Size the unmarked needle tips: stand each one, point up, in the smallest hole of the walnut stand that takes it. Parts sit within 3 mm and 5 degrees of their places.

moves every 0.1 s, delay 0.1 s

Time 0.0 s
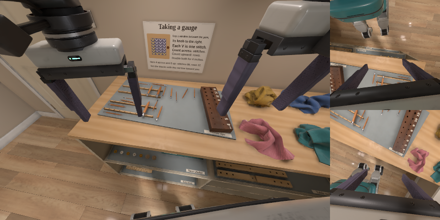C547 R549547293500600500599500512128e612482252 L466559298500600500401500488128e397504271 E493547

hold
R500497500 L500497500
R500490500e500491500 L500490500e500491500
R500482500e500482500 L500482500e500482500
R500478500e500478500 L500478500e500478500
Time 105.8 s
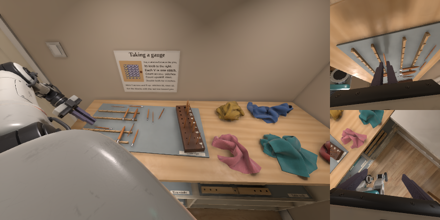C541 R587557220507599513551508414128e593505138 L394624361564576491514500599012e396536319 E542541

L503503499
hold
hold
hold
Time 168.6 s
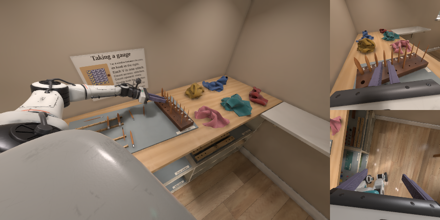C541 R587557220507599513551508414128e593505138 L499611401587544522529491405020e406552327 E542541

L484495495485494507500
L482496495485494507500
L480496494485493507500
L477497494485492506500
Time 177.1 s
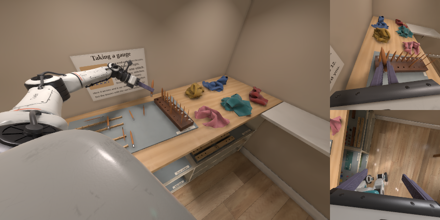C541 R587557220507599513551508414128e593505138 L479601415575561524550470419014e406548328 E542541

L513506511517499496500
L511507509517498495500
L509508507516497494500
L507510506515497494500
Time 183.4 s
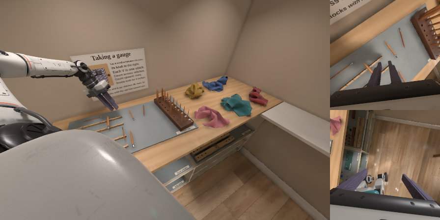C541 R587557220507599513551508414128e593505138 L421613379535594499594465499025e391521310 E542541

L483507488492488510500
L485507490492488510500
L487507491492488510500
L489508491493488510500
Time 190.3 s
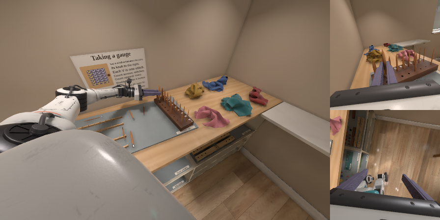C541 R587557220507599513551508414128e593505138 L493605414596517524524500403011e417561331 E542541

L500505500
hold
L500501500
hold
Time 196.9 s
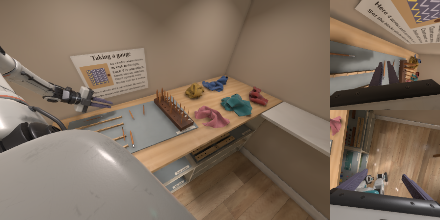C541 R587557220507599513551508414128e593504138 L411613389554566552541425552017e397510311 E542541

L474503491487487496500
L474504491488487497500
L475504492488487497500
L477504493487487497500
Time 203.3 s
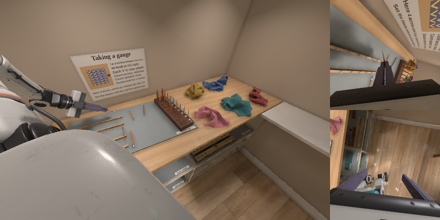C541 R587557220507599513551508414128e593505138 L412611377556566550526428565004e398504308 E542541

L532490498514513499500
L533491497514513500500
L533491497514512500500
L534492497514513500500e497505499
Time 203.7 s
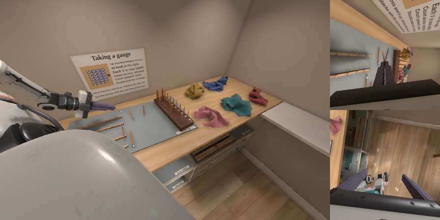C541 R587557220507599513551508414128e593505138 L426607376566555550537417542004e395505305 E542541

L534492498513513500500
L534492498513513500500
L535492498514513500500
L535493497514512500500
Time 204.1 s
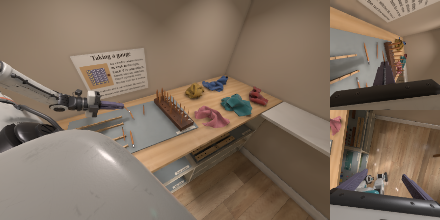C541 R587557220507599513551508414128e593504138 L441603375576545547543411516004e393508304 E542541

L535494497514512500500
L534494497514513500500
L534495497513513500500
L534495497513513500500
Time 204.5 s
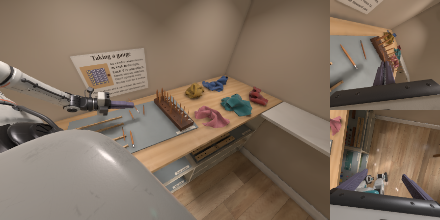C541 R587557220507599513551508414128e593505138 L457600373584536540544411489004e391513306 E542541

L534495498514513500500
L534496498514512500500
L533496498513512500500
L532497497513513500500
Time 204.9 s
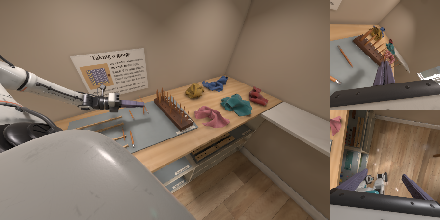C541 R587557220507599513551508414128e593505138 L472598372591529530539416462004e391520309 E542541

L531498497514513500500
L531498498514512500500
L530499498513512500500
L529499497513512500500
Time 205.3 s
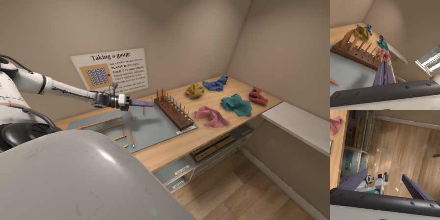C541 R587557220507599513551508414128e593505138 L486597371596524517529427438004e393528314 E542541

L528500497514512500500
L527501498514512501500
L525501498514513501500
L524501498514513500500
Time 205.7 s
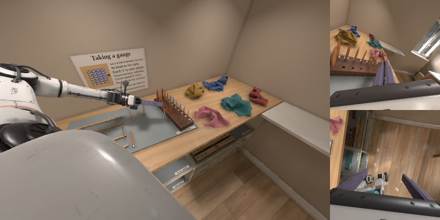C541 R587557220507599513551508414128e593505138 L499597370597522503516442420004e396538319 E542541

L522502498513512500500
L521503498513512501500
L519503499514512501500
L517504499513511500500
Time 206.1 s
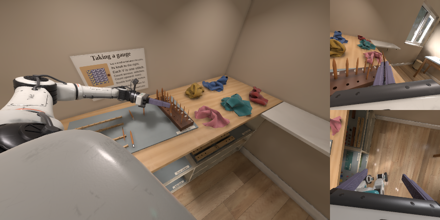C541 R587557220507599513551508414128e593505138 L509598369597523489499460408004e402548324 E542541

L510503499508507500500
hold
hold
hold
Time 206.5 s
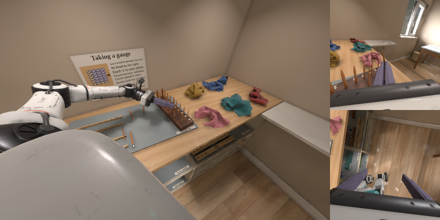C541 R587557220507599513551508414128e593505138 L513599369595526481489472405004e406553327 E542541

hold
hold
L500500499
hold
hold
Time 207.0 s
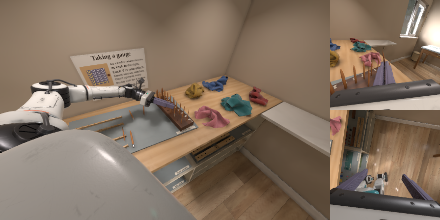C541 R587557220507599513551508414128e593505138 L513599369595526482489472405004e406553327 E542541

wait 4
L506503500506506500500
L511505499512511500500
L513507499514513500500
L510507499514512501500
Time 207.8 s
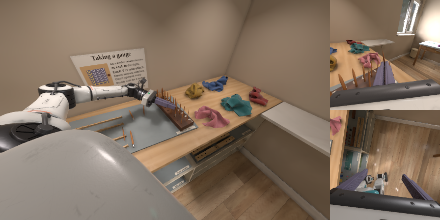C541 R587557220507599513551508414128e593505138 L515600368593527476481480404004e410556328 E542541

L507508499513511501500
L505509499511510501500
L504507500506506500500
L502505500
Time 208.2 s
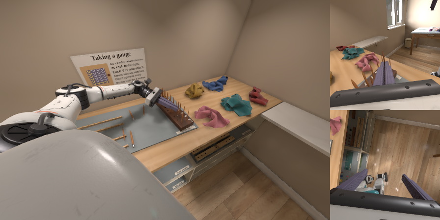C541 R587557220507599513551508414128e593505138 L519604368588534466464498407004e418560332 E542541

L500505500
L500505500
hold
hold
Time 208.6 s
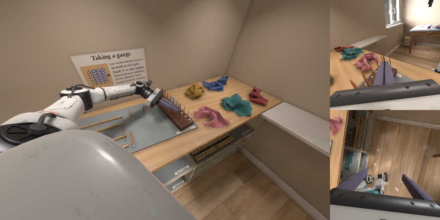C541 R587557220507599513551508414128e593505138 L519606368587534465463500407004e420562332 E542541

hold
L500504500
L500508499501500501500
L500508499
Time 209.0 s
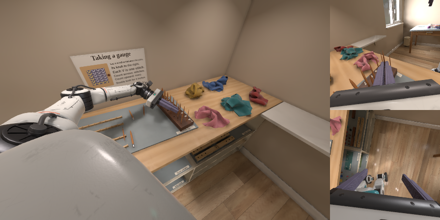C541 R587557220507599513551508414128e593505138 L519607368587534465463500407004e420562332 E542541

L500506500
L500507500
L500508500
hold
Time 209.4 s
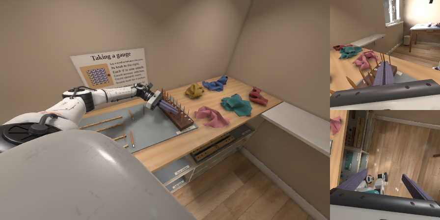C541 R587557220507599513551508414128e593505138 L519611368587535465463500407004e420563332 E542541

hold
hold
L500500500
L500501500
L500507500
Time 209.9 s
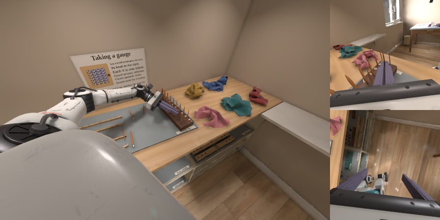C541 R587557220507599513551508414128e593505138 L519611368587535465463500407004e421564332 E542541

L500512500
L500512500
L500508500500500500511
hold
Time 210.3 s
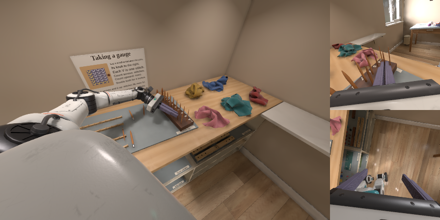C541 R587557220507599513551508414128e593505138 L519616368587535465463500407004e422565332 E542541

hold
hold
hold
hold
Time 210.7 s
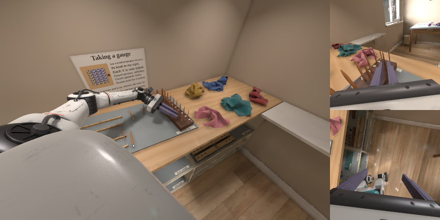C541 R587557220507599513551508414128e593505138 L520616368587535465463500407015e423566332 E542541

L494498503
L488495505
L483493507
L481492507
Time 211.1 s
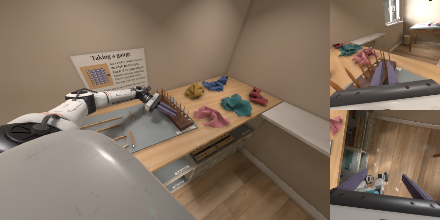C541 R587557220507599513551508414128e593505138 L516615369587535465463500407015e422565332 E542541

L484492505502502502500
L489493502504503504500
L488493500507505507500
L482493498510508510503
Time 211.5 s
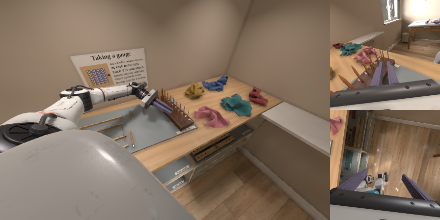C541 R587557220507599513551508414128e593504138 L509611371584540464460503408015e419562332 E542541

L476493496511509512500
L471494493510508512500
L468496491510508511500
L465498489511509511500
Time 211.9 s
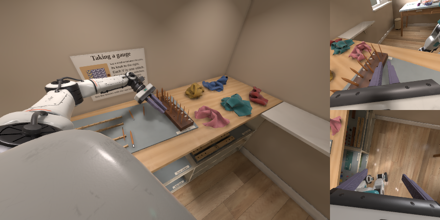C541 R587557220507599513551508414128e593504138 L498609369571560463448509415018e414554331 E542541

L462499488511509511500
L461500487510509511500
L459502486510509512500
L459504485511509512500
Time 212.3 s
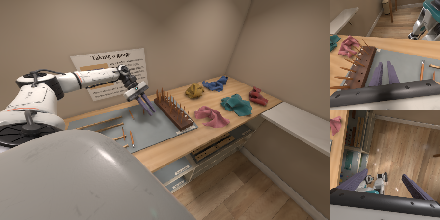C541 R587557220507599513551508414128e593504138 L482608363555577466435513425018e404546326 E542541

L459505484510509511500
L459506485510509511500
L460507485510508512500
L463508485510508512500e484482479
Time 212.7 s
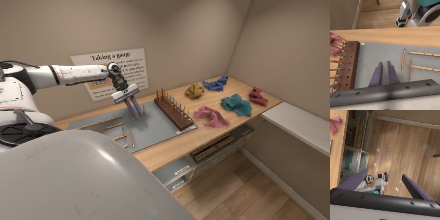C541 R587557220507599513551508414128e593504138 L463611357536590474424512436018e395536317 E542541

L465509487511509511500
L468510488511509511500
L471512488510508512500
L475513491510508512500
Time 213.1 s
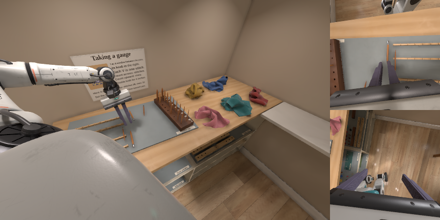C541 R587557220507599513551508414128e593505138 L448615351517598486415508448018e389528308 E542541

L480513493510508512500
L486513494510508510500
L492511497506505506500
L497508499
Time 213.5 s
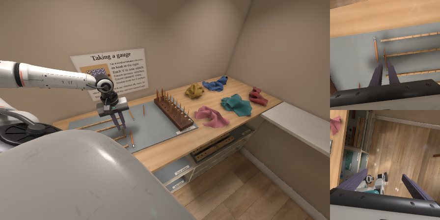C541 R587557220507599513551508414128e593505138 L441621348502600499409501458018e387523304 E542541

L499507500
L500505500
hold
hold
